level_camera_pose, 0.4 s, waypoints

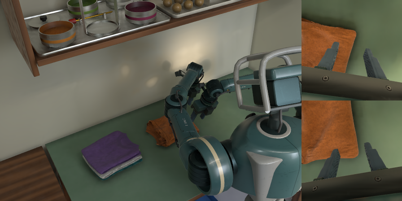R 177 998 1207, -28 93 22, 85 14 50, 51. L 125 997 1317, -21 97 9, 86 13 49, 51. Base. Camera 1075, -2 59 80, 100 4 0
R544749552472593522585514550051 L531749579479597509586513549051 B500500500

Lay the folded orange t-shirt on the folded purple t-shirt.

R547758553 L532758580
